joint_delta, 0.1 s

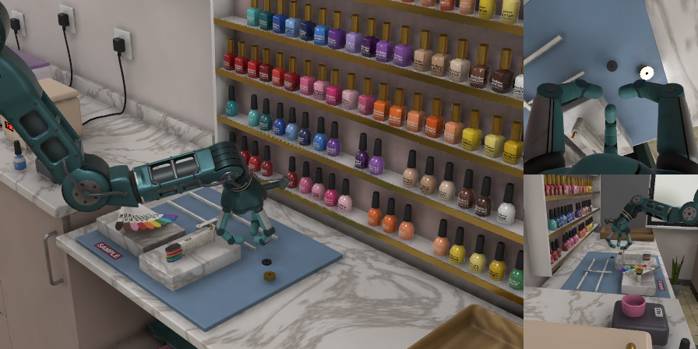R joints 43 21 81 38 -76 113, 481 -277 872, 12 -8 -99, -93 -36 -8, 27, tips 0 -22 137, 19 11 137, -19 11 136. Torso joints 748. Base. Camera -672 -1148 1709, 73 53 -43, 59 -81 -1

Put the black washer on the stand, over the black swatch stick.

R495588328491530500501t500500500i500500500m500500500 B500500500
